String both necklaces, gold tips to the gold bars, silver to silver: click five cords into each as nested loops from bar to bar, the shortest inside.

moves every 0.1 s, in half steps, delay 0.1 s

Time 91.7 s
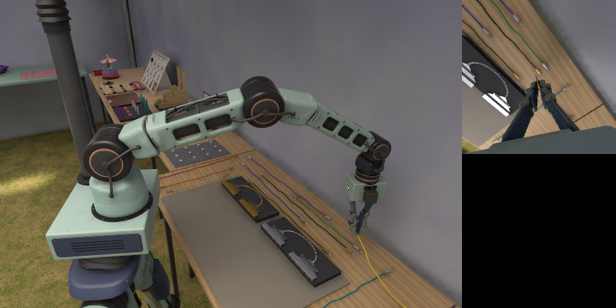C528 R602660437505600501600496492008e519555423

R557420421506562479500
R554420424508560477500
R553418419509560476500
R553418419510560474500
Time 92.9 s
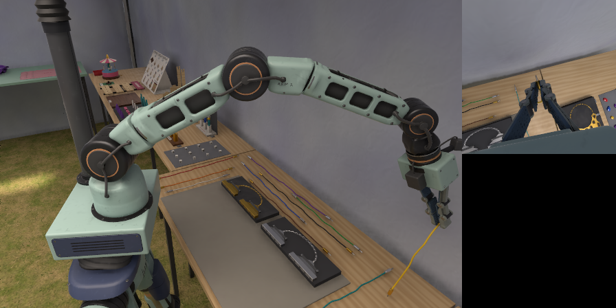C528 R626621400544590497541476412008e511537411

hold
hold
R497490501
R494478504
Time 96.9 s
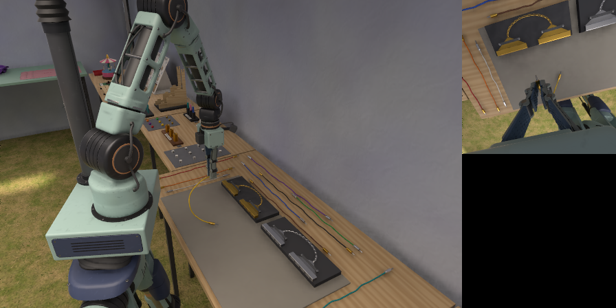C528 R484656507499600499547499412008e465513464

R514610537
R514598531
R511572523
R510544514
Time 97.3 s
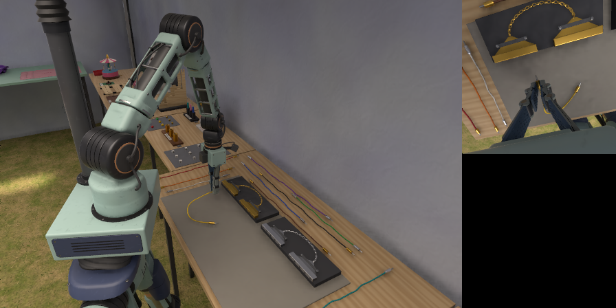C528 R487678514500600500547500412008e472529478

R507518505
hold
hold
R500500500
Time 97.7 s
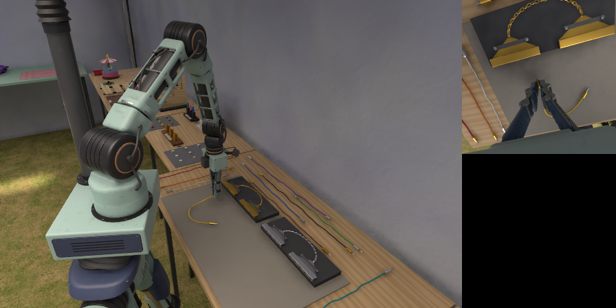C528 R488680515500600500547500412008e472531479

hold
R504502501
R513504500
R523506500500502500500
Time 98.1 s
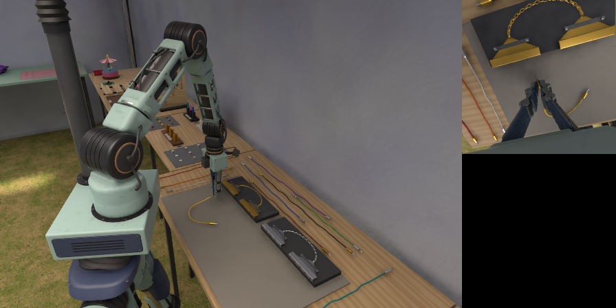C528 R489681515500600500547500412008e473532479

R533510502
R537510505
R530508507
R523504506
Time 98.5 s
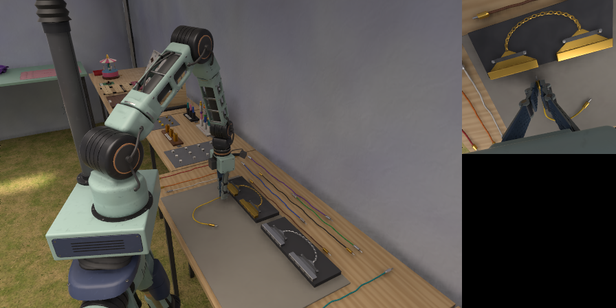C528 R496683516500600500546500411008e478535479

R521502508
R516500508
R512500507
R511500506
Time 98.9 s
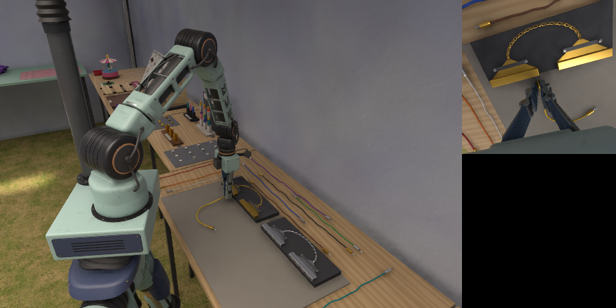C528 R499683517500600500546500411008e479537479

R509500505
hold
hold
R516498510501500496500
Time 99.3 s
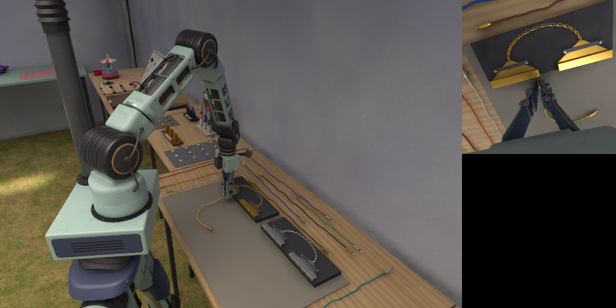C528 R499683517499600500546500411008e480537479

R525498513502500494500
R526498516504500495500
R530498517507500494500
R530496517
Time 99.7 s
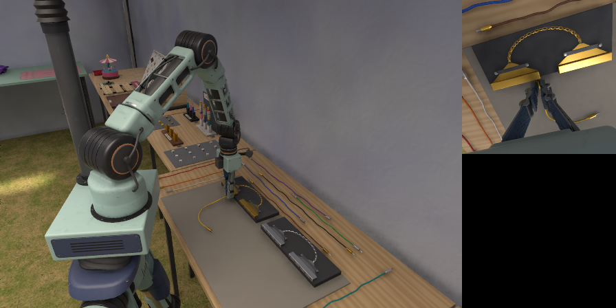C528 R502683518500600500547500412008e480538479

R524496515
R507496505501500496500
R496498499500500500500
R494498498
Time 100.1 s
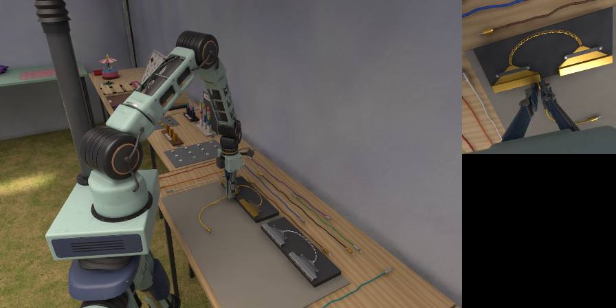C528 R502683518500600500547500412008e480538479

hold
hold
R494498498500500500510
R494498498500500500505
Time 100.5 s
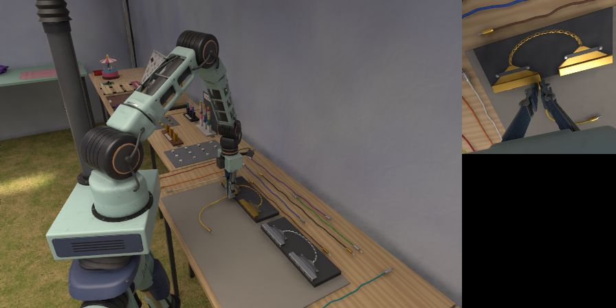C528 R502683518500600500547500411009e480537479

hold
hold
R500492500
R500476500
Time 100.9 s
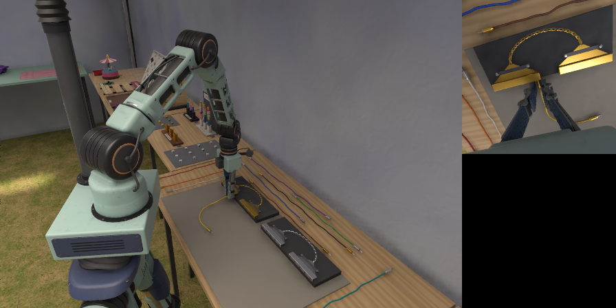C528 R501681518500600500547500412013e479537479

R494460481500516500503
R483452449499540502500
R472456419500562500500
R464470400500576500500
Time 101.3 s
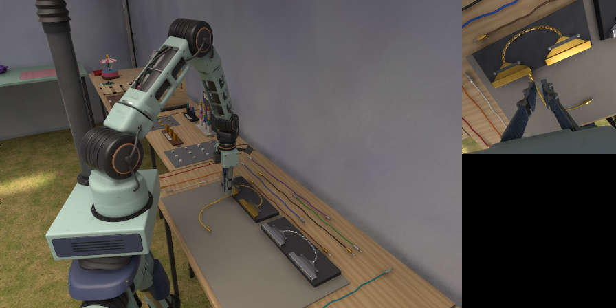C528 R498673508500600501521500402016e475526473

R460484387499586502500
R462496388497588501500
R463508391497584501500
R464516395497580501500
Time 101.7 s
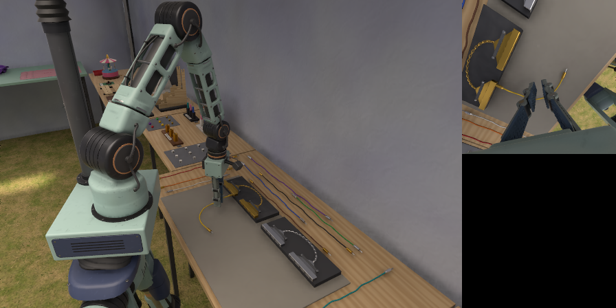C528 R489672484500600501457501410016e471517466

R472516415497566501500
R480512444498544499500
R488508468498524499500
hold
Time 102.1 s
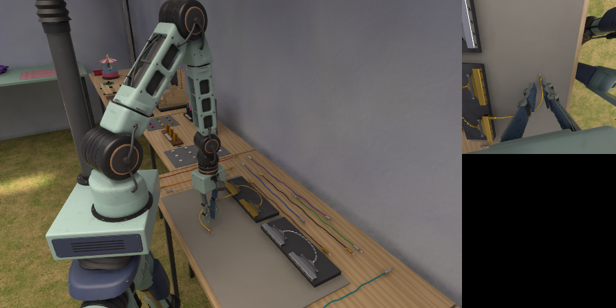C528 R484674470501600500427501432016e475517462

hold
hold
hold
R497510503500500500500
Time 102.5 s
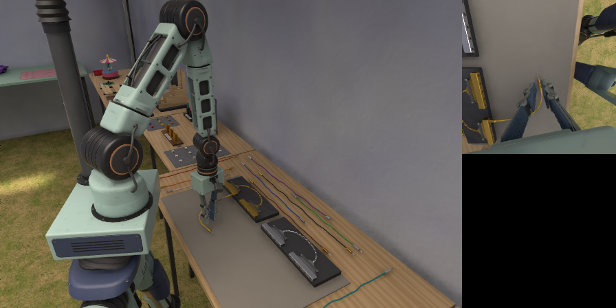C528 R484674470500600500427500432016e474517463

R495522507500502500500
R493536512
R491544514500502500500
R492542510
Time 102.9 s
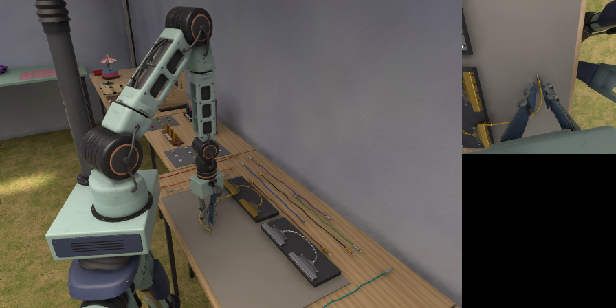C528 R483681472500600500426500433016e478524468

R495534507502502501500
R499524504
R500518500
R498510499
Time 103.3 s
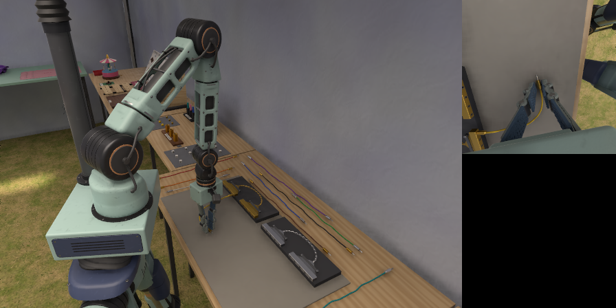C528 R482687473500600500425500433016e483529470

R498506499
R498506499499500502492
R498506499499500502492
R498506499500500500492
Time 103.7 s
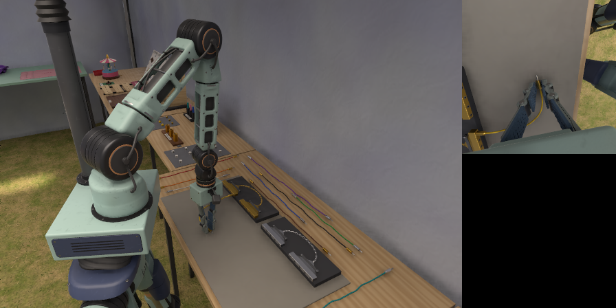C528 R482687473500600500425500433009e483530470

R498504499500500500491
hold
R499504497499500502500
hold
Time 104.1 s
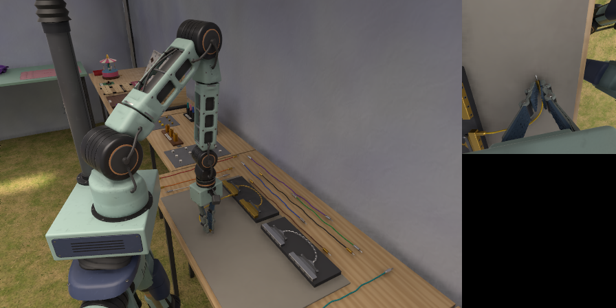C528 R482687473500600500425501433008e483530470

hold
R498490499
R501476504499492502500
R512470526500466500500
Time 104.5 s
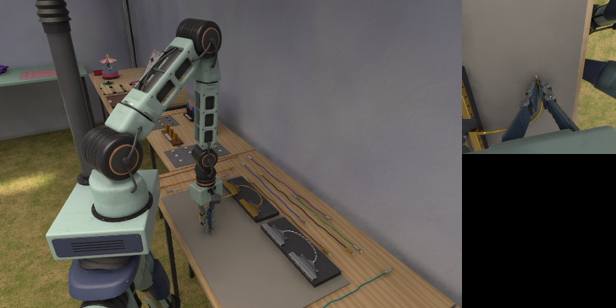C528 R483684474500600500429500429008e481527469

R523474549500440500500
R530482562500426500500
R532492565500420500500
R530496564501420498500
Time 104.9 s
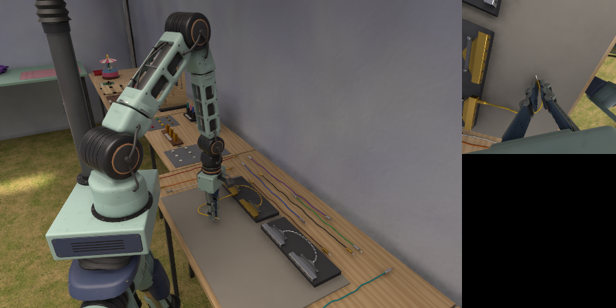C528 R488681485500600500471500404008e475525472

R530496564501420498500
R530496564502420501500
R530498562502424501500
R523498547502444501500
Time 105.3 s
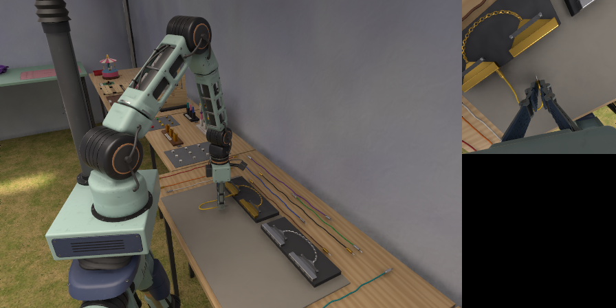C528 R495680499500600500531500405008e477528473

R514498531503464499500
R505500515503482499500
hold
R500500500500500500500
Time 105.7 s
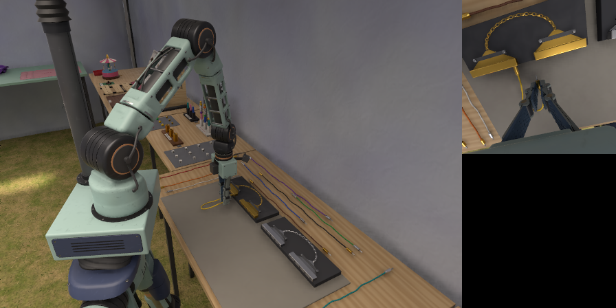C528 R496680503500600501547501411008e479529473

hold
R503500499
R511504498
R521510495
R530514494
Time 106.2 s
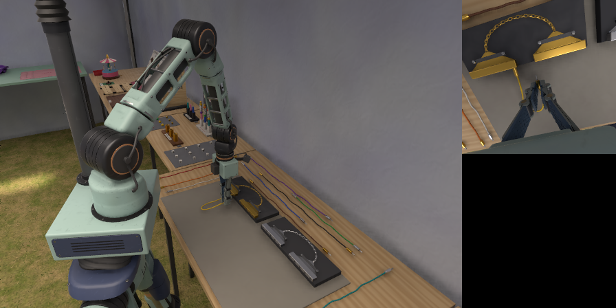C528 R499681503500600500546500411008e480531473

R534512495
R529508502
R523502508
R518500509e512508496
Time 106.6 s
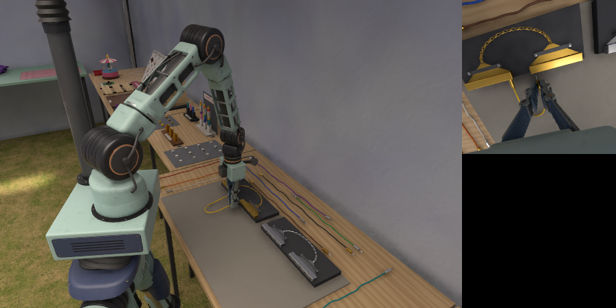C528 R505683503500600501546500411008e484533472

R514500507
hold
R507498505
hold
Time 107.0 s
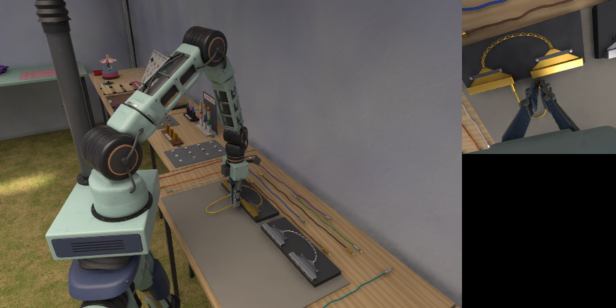C528 R506683504500600500546500411008e486534471

hold
R514498507501500496500
R523498513
R527498514502500494500
R531498515505502491500
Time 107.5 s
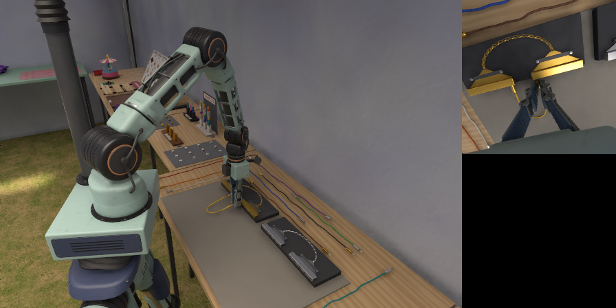C528 R507683504500600499547499412008e486535472

R531498515
R521496512504500495500
R511498506503500499500
R498498499502500501500
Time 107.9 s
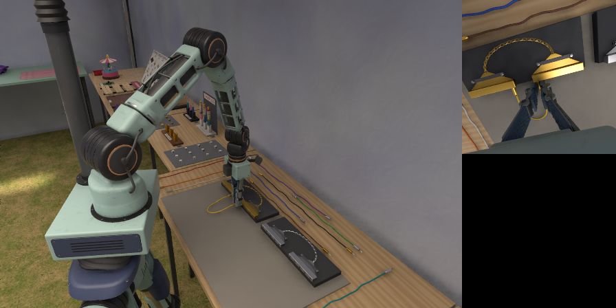C528 R508683505500600500547500412008e487535472

R496498499500500500500
hold
hold
R497498497500500500510
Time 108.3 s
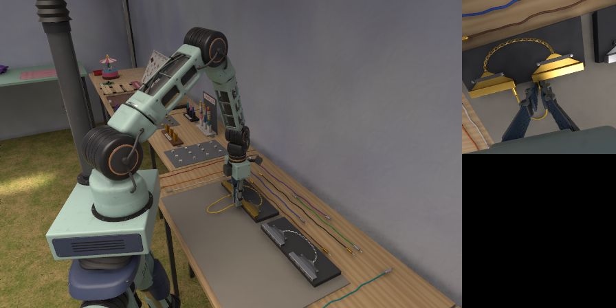C528 R508683505500600500547500412008e486535472

R497498497500500500505
hold
hold
hold
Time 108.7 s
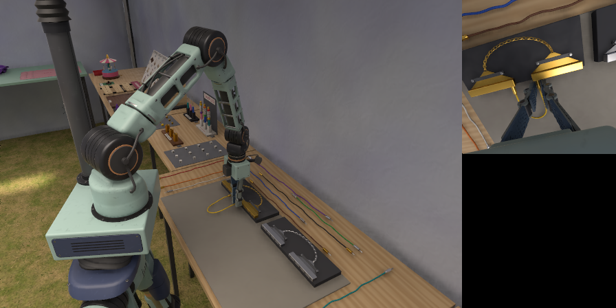C528 R508683504500600500547500412013e486534471

hold
R499490502
R499474502
R485462507500482500503
R458458516499452502500
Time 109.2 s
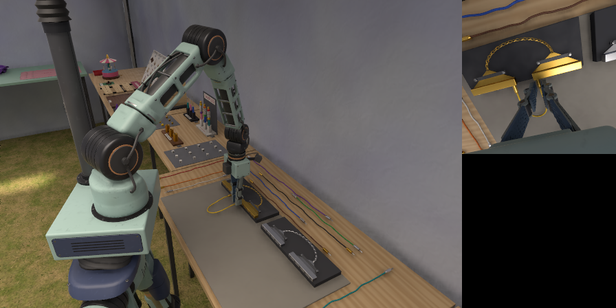C528 R508679505500600500548500412013e484531470

R435462525499428502500
R424474534500416500500
R419482534500410500500
R419486534500410500500
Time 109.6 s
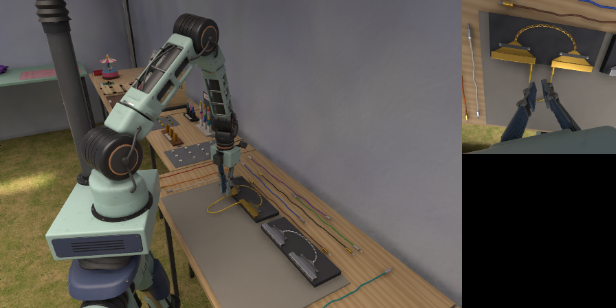C528 R493672511500600500587500451016e479526470

R419488534500410500500
R417490535499408502500
R419494536499408502500
R421496535499410502500
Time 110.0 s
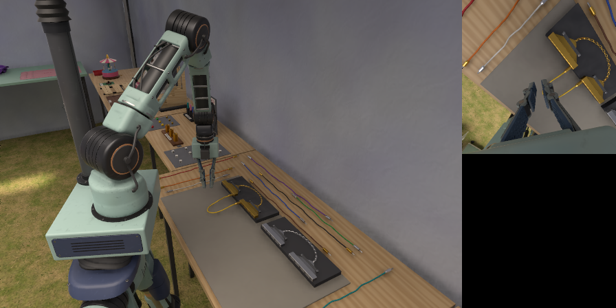C528 R475669519500600500598500519016e475526473

R419500534499410502500
R417504535501408503500
R419510534502410501500
R420512532500410500500
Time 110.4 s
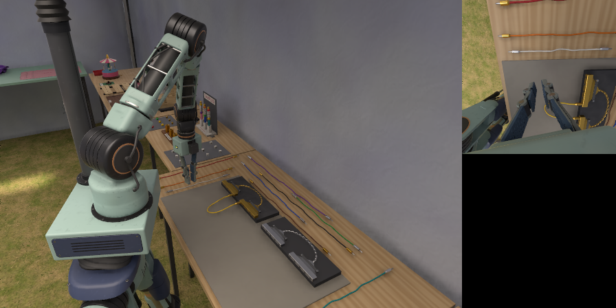C528 R457670526500600500563500578016e472530478

R419514536500410500500
R420516537499410502500
R419518534501410503500e493548536
R424518532502416501500e489546534
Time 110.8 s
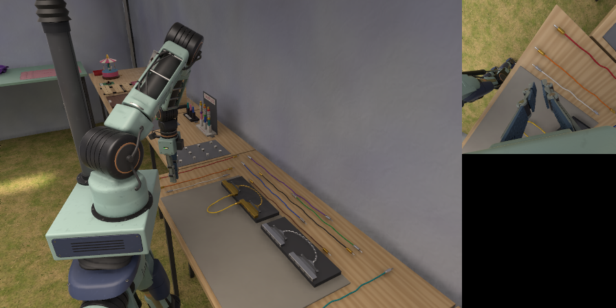C528 R439673534500600499498501600016e470539486

R437512526502430501500
R458508516500452500500
R478504509500474500500
R492502504
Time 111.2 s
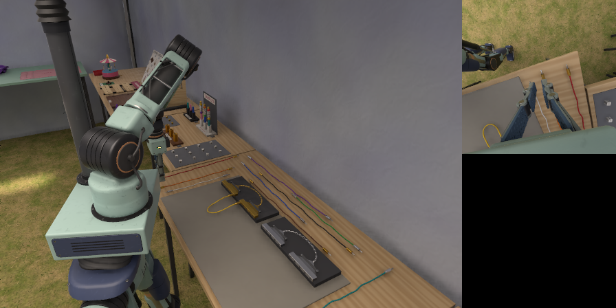C528 R427676539501600499454501589016e467545491

R499500502501498503500
hold
hold
R501510503
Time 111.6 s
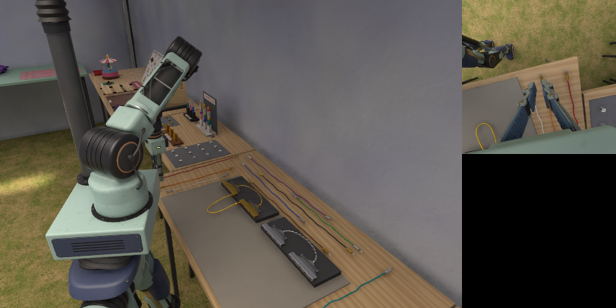C528 R427676539500600500452500588016e468545491

R502522505
R503536510
R504544512
R502542511501502498500
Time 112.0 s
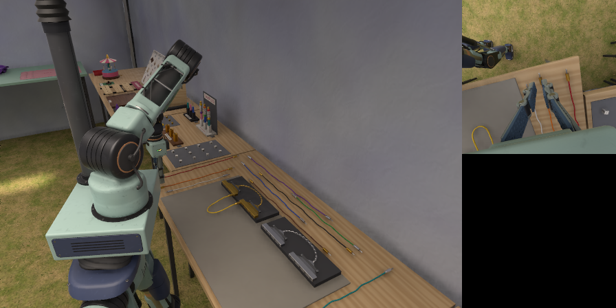C528 R427683542500600500452500588016e467551494

R502534505
R499524502
R500518500
R502510501
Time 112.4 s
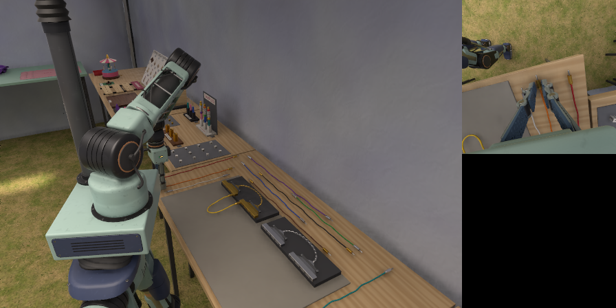C528 R428688542500600500453500588016e465555496

hold
hold
R502504501500500500492
R502504501500500500492
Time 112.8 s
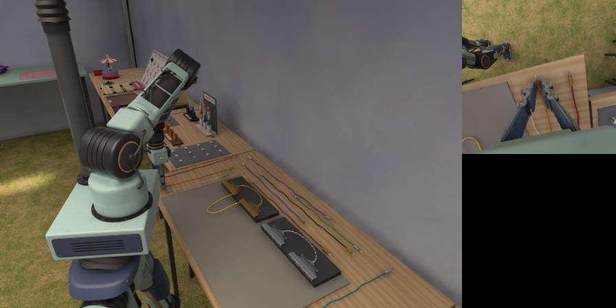C528 R428688542500600500453500588016e466555496

R502504501498500499492
R501504498498500499491
hold
hold
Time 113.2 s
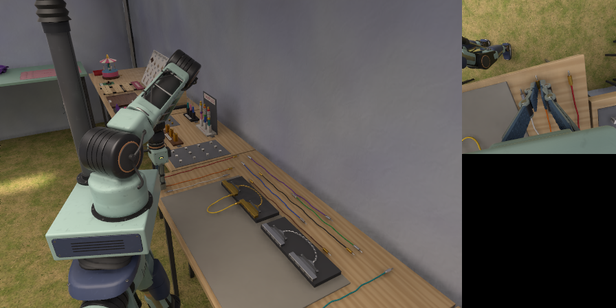C528 R428689543500600500453500588009e466555496

hold
hold
hold
hold
R503486499
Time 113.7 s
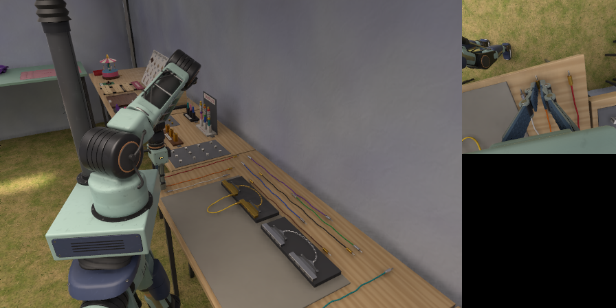C528 R428689543500600500453500588008e466555496

R506464500500506500500
R527436514500528500500
R552416527500554500500
R573414539500574500500
